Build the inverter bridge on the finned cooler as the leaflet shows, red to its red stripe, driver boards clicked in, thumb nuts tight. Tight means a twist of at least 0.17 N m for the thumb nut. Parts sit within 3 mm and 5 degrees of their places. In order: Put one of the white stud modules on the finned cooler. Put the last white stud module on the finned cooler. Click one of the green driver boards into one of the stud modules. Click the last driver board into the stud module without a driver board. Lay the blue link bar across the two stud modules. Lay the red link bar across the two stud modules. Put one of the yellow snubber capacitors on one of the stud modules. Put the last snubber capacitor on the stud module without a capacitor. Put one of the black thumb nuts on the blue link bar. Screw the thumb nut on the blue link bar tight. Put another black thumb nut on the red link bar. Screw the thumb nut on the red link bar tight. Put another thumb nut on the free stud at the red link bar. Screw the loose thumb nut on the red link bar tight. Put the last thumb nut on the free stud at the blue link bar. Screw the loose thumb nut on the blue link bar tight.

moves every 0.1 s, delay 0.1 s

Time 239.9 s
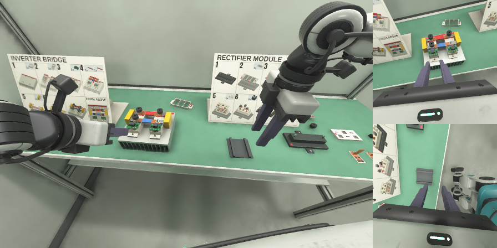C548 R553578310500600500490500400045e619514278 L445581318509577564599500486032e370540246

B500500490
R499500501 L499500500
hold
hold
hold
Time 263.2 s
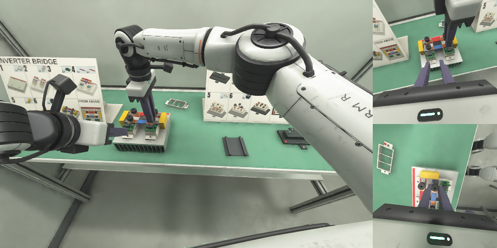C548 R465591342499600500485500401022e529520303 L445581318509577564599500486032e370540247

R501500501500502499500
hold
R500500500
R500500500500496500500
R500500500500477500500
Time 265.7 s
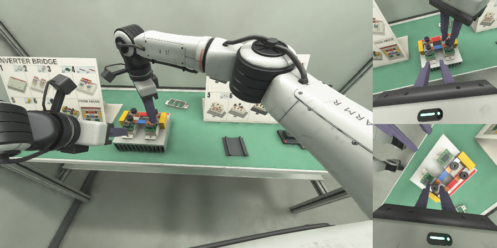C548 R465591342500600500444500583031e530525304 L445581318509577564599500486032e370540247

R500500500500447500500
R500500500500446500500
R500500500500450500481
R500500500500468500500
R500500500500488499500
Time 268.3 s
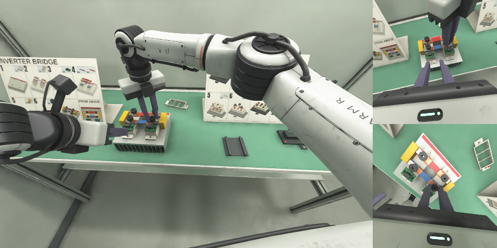C548 R465591342500600499589500545023e530523304 L445581318509577564599500486032e370540247

R499500503500554500500
R500500503501554500500
R500500503501554500500
R501500503501554500500
R501500503501554500500
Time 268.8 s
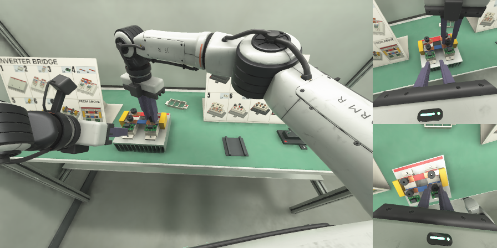C548 R465591342500600499584500446023e530522304 L445581318509577564599500486032e370540247

R501500503500554499500
R501500502500554499500
R502500502501554499500
R502500502500550499514e499493497
R502500502500531500508
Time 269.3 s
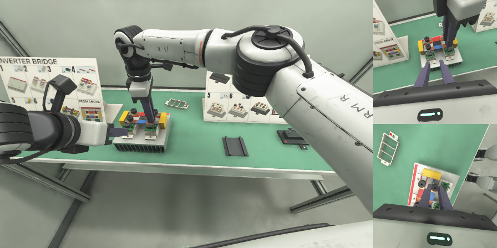C548 R465591342500600500498500400023e530521303 L445581318509577564599500486032e370540247

hold
R502500501500501499500
hold
hold
R499500500500496500500
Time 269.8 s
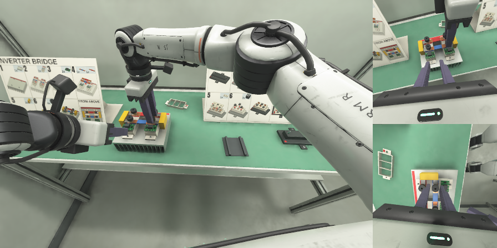C548 R465591342500600500480500402031e529519303 L445581318509577564599500486032e370540247

R500500500500477500500
R500500500500457500500
R500500500500448500500
R500500500500447500500
R500500500500447500500
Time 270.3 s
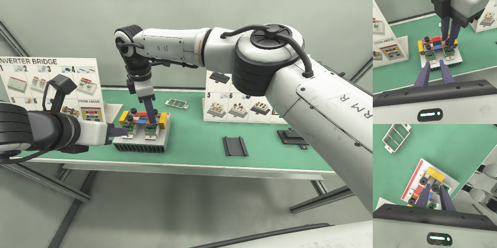C548 R465591342500600500544500410031e529520303 L445581318509577564599500486032e370540247

R500500500500447500500
R500500500500446500500
R500500500500446501500
R500500500500447501500
R500500500500447500500
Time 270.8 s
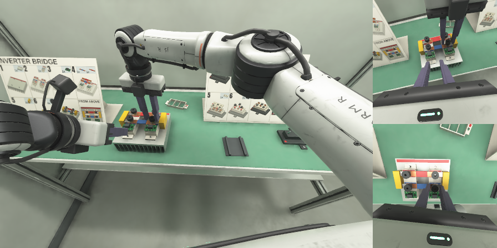C548 R465591342500600500600500491031e530522304 L445581318509577564599500486032e370540247

R500500500500447500500
R500500500500447500500
R500500500500447500500
R500500500500446500500
R500500500500446501500
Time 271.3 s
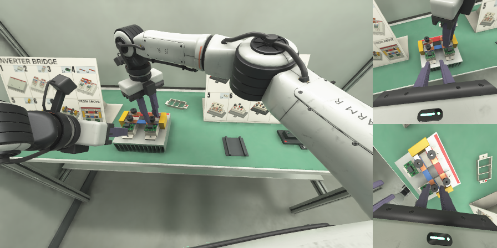C548 R465591342500600500560500580031e529524304 L445581318509577564599500486032e370540247

R500500500500447501500
R500500501500447500500
R500500500500447500500
R500500499500447500500
R501500500500446500500
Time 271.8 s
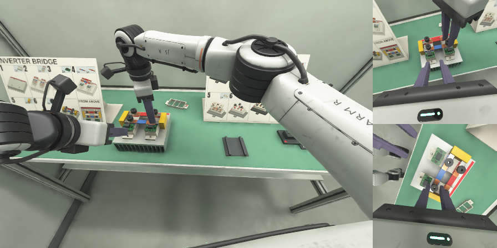C548 R465591342500600500462500593031e530525304 L445581318509577564599500486032e370540247

R500500500500446500500
R500500500500447500500
R500500500500447500500
R500500500500450500481
R500500500500468500500
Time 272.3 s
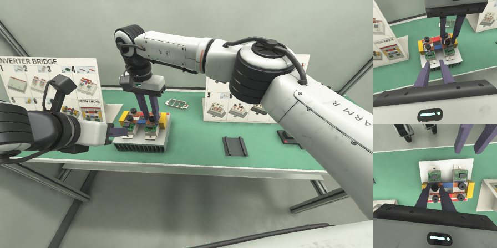C548 R465591342500600500401500516031e530526304 L445581318509577564599500486032e370540247

R500500500500488500500
hold
hold
hold
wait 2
R500500500500523500500
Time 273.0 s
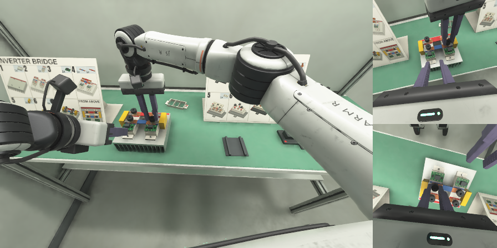C548 R465591342500600500400500497024e530526304 L445581318509577564599500486032e370540247

R500500500500546500500
R500500500500553500500
R500500500500553500500
R500500500500553500500
R499500501500554500500
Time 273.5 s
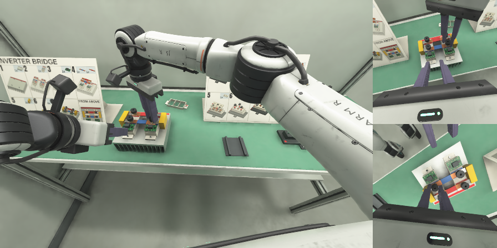C548 R465591342500600500432500573024e530526305 L445581318509577564599500486032e370540247

R499500501500554500500
R499500501500554500500
R499500501500554500500
R499500501500553500500
R499500501500553500500e498496499
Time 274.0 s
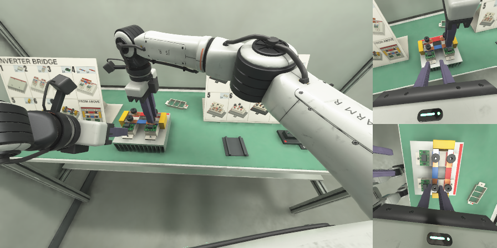C548 R465591342500600500528500596024e530525304 L445581318509577564599500486032e370540247

R499500502500554500500
R499500502500554500500
R499500502501554500500
R500500502501554500500
R500500502501554500500
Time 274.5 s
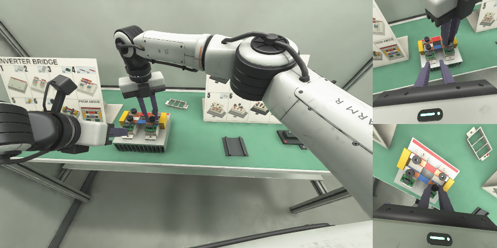C548 R465591342500600499597500526024e530524304 L445581318509577564599500486032e370540247

R500500502501554500500
R500500502501554500500
R500500502500554500500
R500500502500554500500
R501500502501554499500
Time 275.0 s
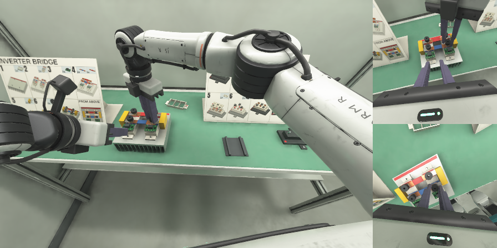C548 R465591342500600499571500430024e530522304 L445581318509577564599500486032e370540247

R501500502500553499500e497493497
R501500502500553500500
R501500502500550500515
R501500501500531499507
R501500501500511499500
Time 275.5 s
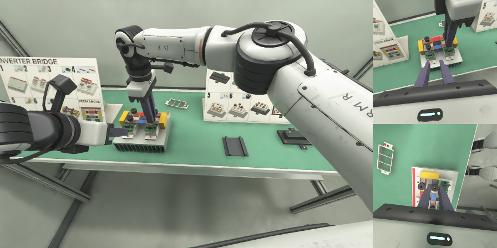C548 R465591342499600500484500401024e530520303 L445581318509577564599500486032e370540247

hold
R500500500500496500500
R500500500500477500500
R500500500500457500500
R500500500500448500500
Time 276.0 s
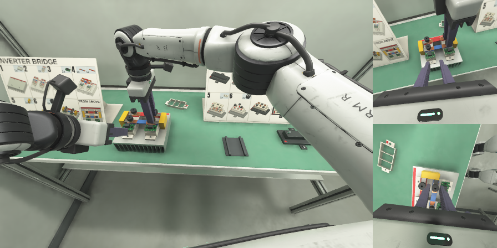C548 R465591342500600500504500400031e529520303 L445581318509577564599500486032e370540247

R500500500500446500500
R500500500500446500500
R500500500500447500500
R500500500500447500500
R500500500500447500500
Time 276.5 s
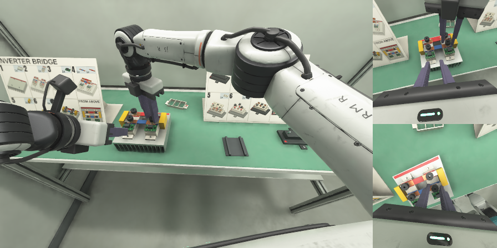C548 R465591342500600500588500452031e529522303 L445581318509577564599500486032e370540247

R500500500500447500500
R500500500500447500500
R500500500500446501500
R500500500500446501500
R500500500500447500500
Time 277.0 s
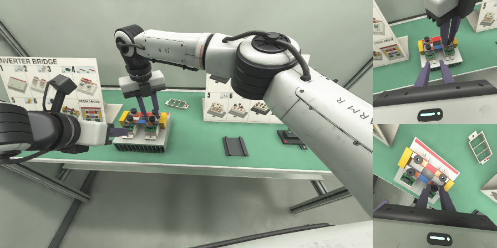C548 R465591342500600500587500550031e530523304 L445581318509577564599500486032e370540247

R500500500500447500500
R500500500500447500500
R500500500500447500500
R500500500500446500500
R500500500500446500500
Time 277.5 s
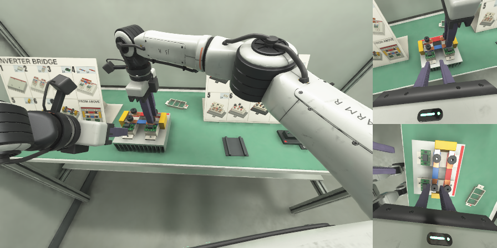C548 R465591342500600500503500600031e530524304 L445581318509577564599500486032e370540247

R500500500500447500500
R500500500500447500500
R500500500500447500500
R500500500500447500500
R500500500500446500500
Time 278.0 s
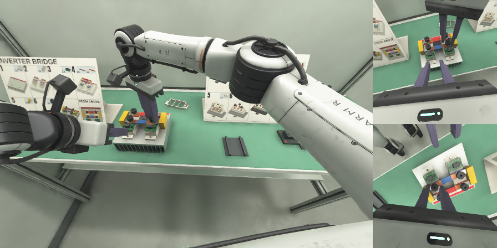C548 R465591342500600500416500554031e530525304 L445581318509577564599500486032e370540247

R500500500500450500482
R500500500500469500500
R500500500500488500500
hold
hold
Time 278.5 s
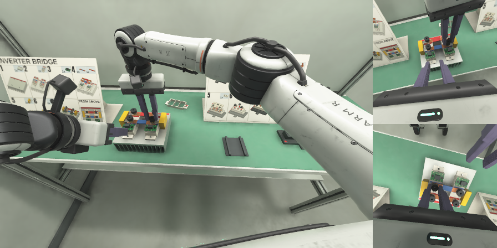C548 R465591342500600500400500497023e530526304 L445581318509577564599500486032e370540247

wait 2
R500500500500521500500
R500500500500542500500
R500500500500549500500
R500500500500550500500
R500500500500550500500
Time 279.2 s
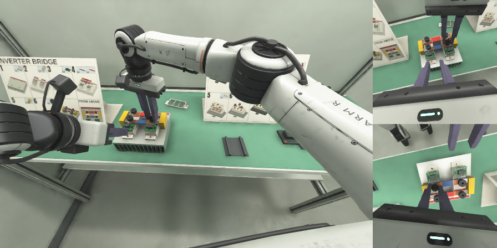C548 R465591342500600500411500546023e530526304 L445581318509577564599500486032e370540247

R499500500500550500500
R499500500500550500500
R499500501500550500500
R499500501500549500500
R499500501500549500500
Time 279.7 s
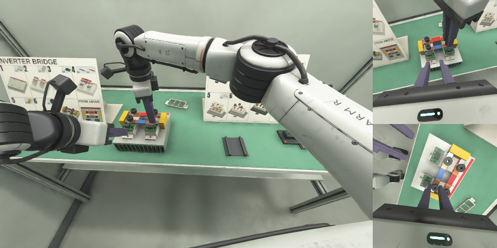C548 R465591342500600500487500599023e530525304 L445581318509577564599500486032e370540247

R499500501500550501500
R499500502501550501500
R499500502501550500500e499496499
R499500502500550500500
R499500502501550500500
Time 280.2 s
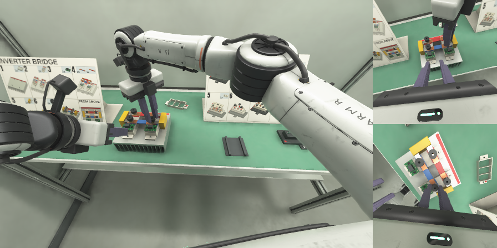C548 R465591342500600499573500568023e530524304 L445581318509577564599500486032e370540247

R499500502501550500500
R500500503501550500500
R500500503501550500500
R500500503501550500500
R500500503501550500500
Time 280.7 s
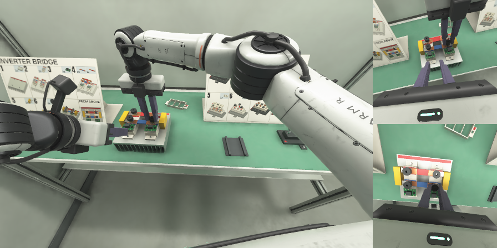C548 R465591342500600499598500480023e530523304 L445581318509577564599500486032e370540247

R501500503501550500500
R501500502500549500500
R501500502500543500500
R501500502500536499500e497494497
R501500502500533499500
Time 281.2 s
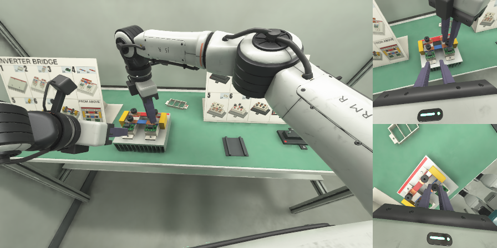C548 R465591342499600500545500411023e530522304 L445581318509577564599500486032e370540247

R501500502500533499500
R501500502500533500500
R501500501500531500500
R501500501500520500500
hold
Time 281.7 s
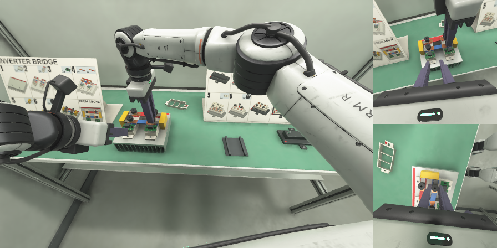C548 R465591342500600500487500401024e529520303 L445581318509577564599500486032e370540247

hold
R501500501500502500515
R500500501500502500508
hold
hold
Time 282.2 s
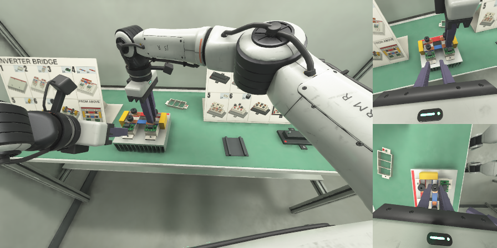C548 R465591342500600500481499402024e529520303 L445581318509577564599500486032e370540247

R500500500
hold
hold
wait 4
R500500499
hold
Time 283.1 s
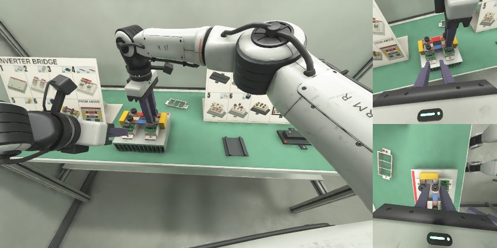C548 R465591342500600500480500402032e529520303 L445581318509577564599500486032e370540247

hold
hold
R500487500 L492497498498503503504
R502474499501499500505 L484495496496507506511
R511470496505495501500 L477492495495510508500
R520473493509491502510 L472491494495513510518
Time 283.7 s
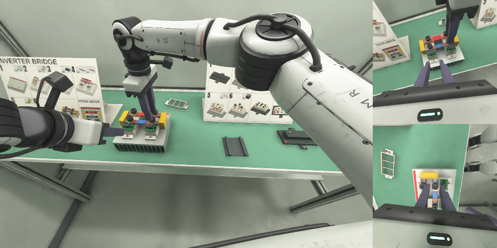C548 R465586342500600500481500402032e530517303 L442580317508579561598504481032e369539244

R526478491511488503500 L470490494495513511500
R526483489511487503506 L469490494495513512507
R526486489511488504500 L469490495496513512500
R526486489511488505505 L471491495497513512503
R526486488510487505500 L476492496498510510500
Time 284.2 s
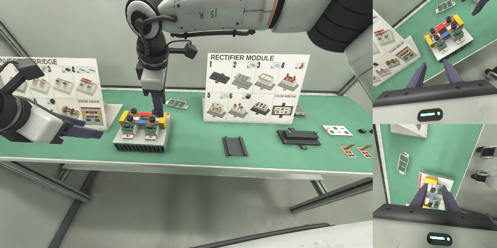C548 R478574337491597521501521402048e557502304 L425575314506585552588521457057e365534233

R525486488510487506505 L483494497499507507500
R524485488510487506500 L490497499500504504500
R524485488509488506500
R519488490507491505500
R513492493504493504500
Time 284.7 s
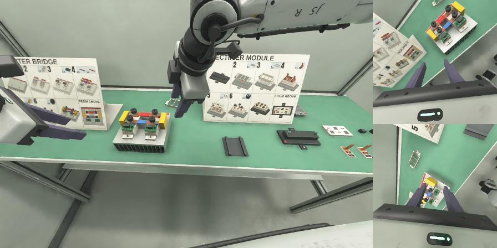C548 R492566331473589536520542411058e585499297 L417572313502587550579529446060e364533228

R507497497502496502500
R502500499500499500505
hold
hold
R500500500500500500500
